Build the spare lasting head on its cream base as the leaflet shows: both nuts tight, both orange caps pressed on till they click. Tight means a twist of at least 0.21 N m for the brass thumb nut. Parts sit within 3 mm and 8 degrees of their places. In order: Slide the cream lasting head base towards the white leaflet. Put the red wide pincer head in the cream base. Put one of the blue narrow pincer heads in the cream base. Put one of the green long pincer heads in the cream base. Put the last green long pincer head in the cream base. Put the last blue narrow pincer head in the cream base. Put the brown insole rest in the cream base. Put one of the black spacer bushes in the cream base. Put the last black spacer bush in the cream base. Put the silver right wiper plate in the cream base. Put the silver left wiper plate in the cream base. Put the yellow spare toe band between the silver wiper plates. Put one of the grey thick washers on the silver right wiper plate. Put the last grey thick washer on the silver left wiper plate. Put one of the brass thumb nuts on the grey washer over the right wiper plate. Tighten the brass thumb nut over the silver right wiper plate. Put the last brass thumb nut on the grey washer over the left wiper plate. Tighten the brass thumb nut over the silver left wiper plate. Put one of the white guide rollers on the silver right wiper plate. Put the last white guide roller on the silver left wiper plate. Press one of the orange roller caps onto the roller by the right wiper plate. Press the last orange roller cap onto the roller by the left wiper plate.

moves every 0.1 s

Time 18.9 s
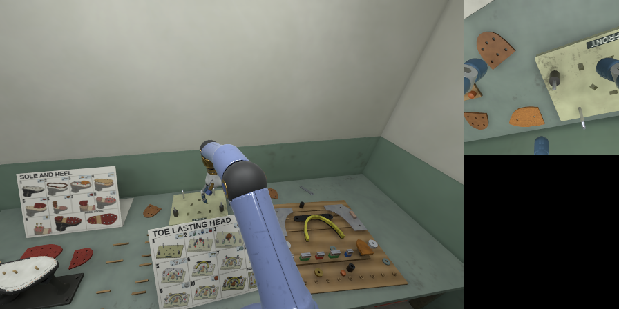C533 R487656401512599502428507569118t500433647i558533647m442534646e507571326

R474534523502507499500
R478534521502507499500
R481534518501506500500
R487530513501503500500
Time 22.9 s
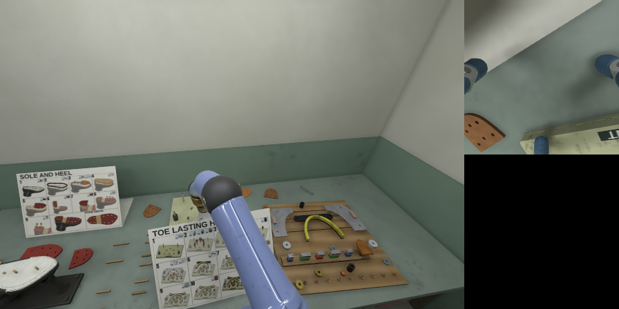C533 R482691377523597488437524574118t500433647i559531646m442533647e496580327

R503498484496500498500
R503499485496500498500
R502499486497500498500
R501499491498500499500
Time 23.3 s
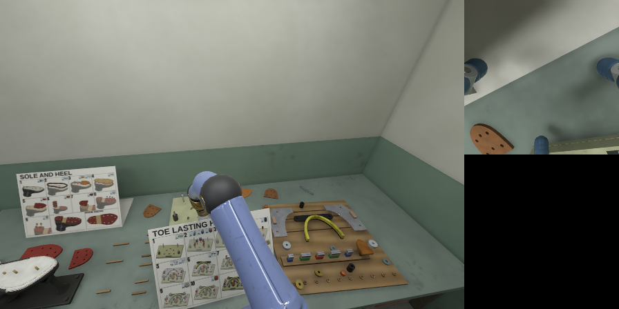C533 R483691371525595483438529573118t500433647i559533646m442533647e495578326

R501499496
hold
hold
R498500507
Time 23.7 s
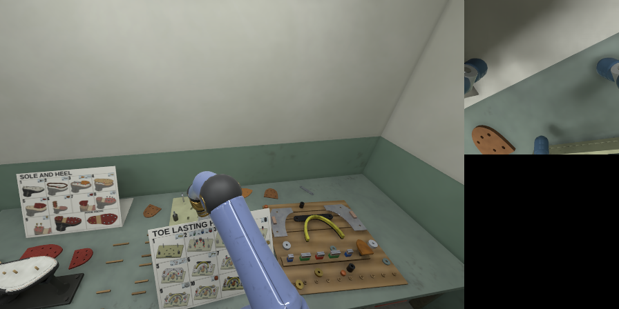C533 R483691370525595483438530572118t500433647i559533646m442533647e495578326

R497500515
R497500521
R497499522
R497493520
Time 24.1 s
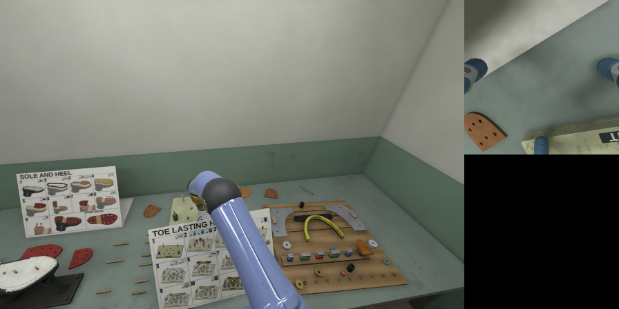C533 R482690379526595482438530572118t500433647i559533646m442533647e495583329

R497486517
R498475509
R499467503
R500470500
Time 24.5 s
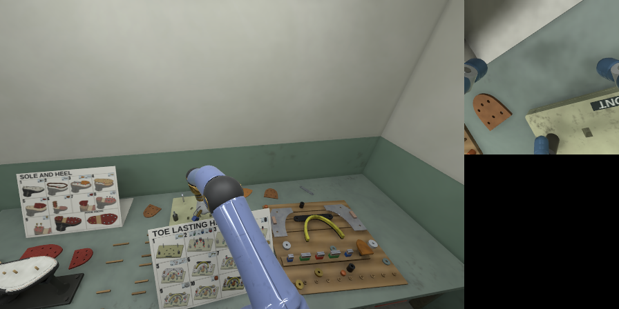C533 R481681382525595483438530572118t500433647i559533646m442533647e496582329

R500480500
R500490500
R500496500
hold
